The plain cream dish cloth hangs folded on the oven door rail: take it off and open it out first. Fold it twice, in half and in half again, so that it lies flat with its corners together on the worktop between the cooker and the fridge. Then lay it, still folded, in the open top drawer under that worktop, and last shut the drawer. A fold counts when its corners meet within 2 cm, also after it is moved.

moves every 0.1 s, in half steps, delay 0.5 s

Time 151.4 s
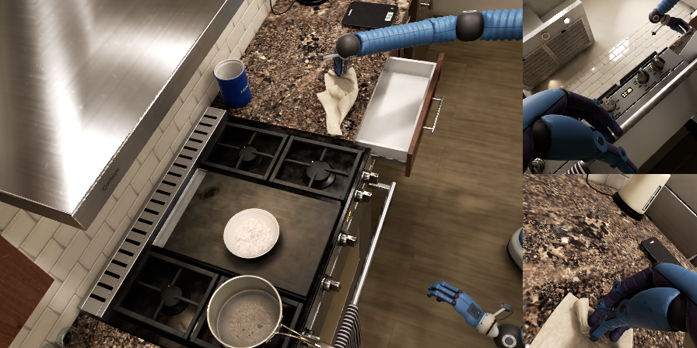C552 R524841623488599503507498600000t513533644i523543642m506545643r489542638e649808628 L580890403438556554543583463037t515484645i523433642m506433642r489432637e735840355

R503498510t501498500i500503500m500503500r500503500
R504498508t501495500i500505500m500505500r500506500
R504498508t501497500i500502500m500502500r500502500
R502498508t500494500i500504500m500504500r500505500
R502498508t500491500i500507500m500506500r500506500
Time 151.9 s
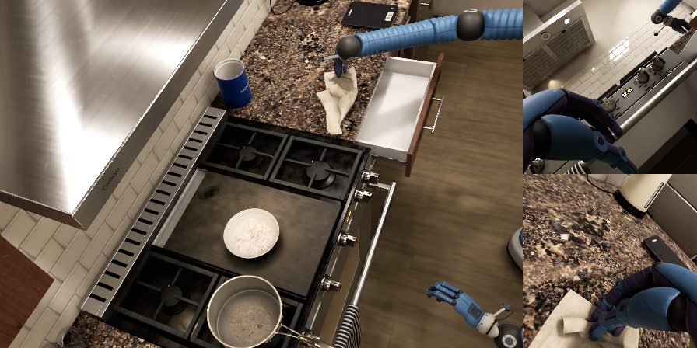C552 R524843626488599502507498600004t514532644i523550642m506550642r489550637e649808629 L580890403438556554543583463037t515484645i523433642m506433642r489432637e735840355

Rt500487500i500509500m500509500r500509500
Rt500484499i500510500m500511500r500510500
R504498498t500483499i500510500m500510500r500510500
Rt499486498
Rt499491499
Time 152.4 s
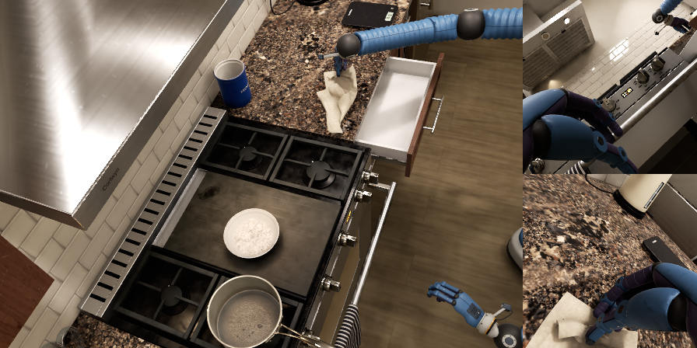C552 R524843628488599502507499600015t515526644i523556642m506556642r489556637e650808630 L580890403438556554543583463037t515484645i523433642m506433642r489432637e735840355

Rt499496499
Rt499500500
Rt500502500
Rt499504500
R502496498t499505500
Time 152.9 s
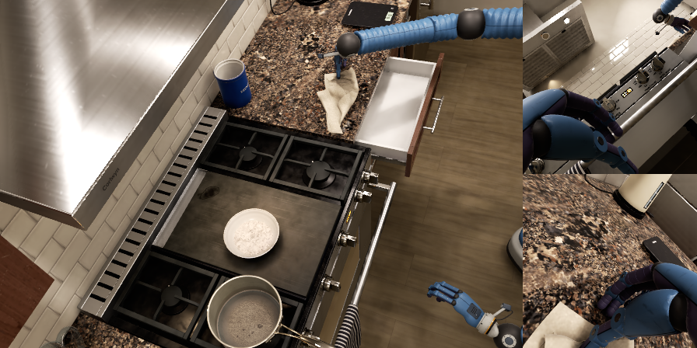C552 R525843629488599502507499600050t516506644i523571642m506570642r489571637e650808631 L580891403438556554543583463037t515484645i523433642m506433642r489432637e735840355

Rt499505500
Rt500504500
Rt500503500
Rt500502500
Rt500502500
R504494498t500502500i500499500m500499500r500499500
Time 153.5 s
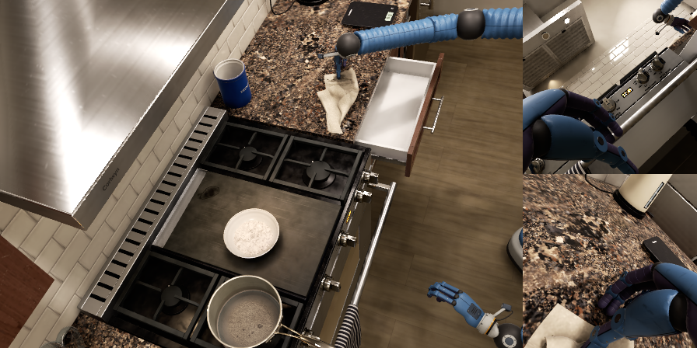C552 R524843629488599502507499600049t515507644i523571642m506571642r489572637e650808630 L580890403438556554543583463037t515484645i523433642m506433642r489432637e735840355

R501478490r500496500
R501460480t500507501i499496499m500498499r500494500
R500458470500500498500t500502500i500498500m500498500r500498500
R498470464498500496500t500505500i500496500m500496500r500497500
R496484458498500494500t500504500i500496501m500496501r500496500
R494492456498500492500t500505500i500495500m500495500r500495500
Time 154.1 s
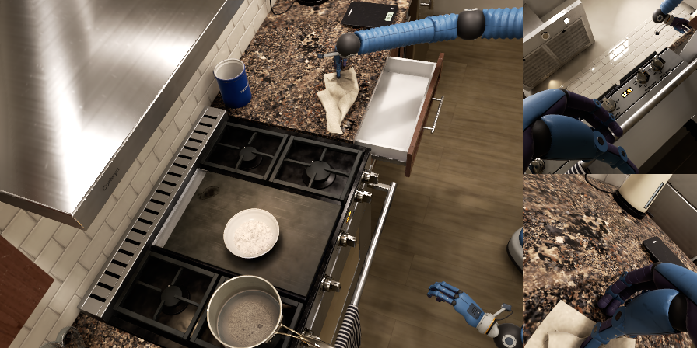C552 R525843629488599502507499600043t515513644i523571642m506571642r489571637e650808630 L580891403438556554543583463037t515484645i523433642m506433642r489432637e735840355

R494496452496500492500t500505500i500495500m500495500r500495500
R496494456496500494500t500505500i500495500m500495500r500495500
R498498460498500494500t500505500i500495500m500495500r500495500
R498506470t500505500i500495500m500495500r500495500e480494467
R499514478498500498500i500495500m500495500r500497500
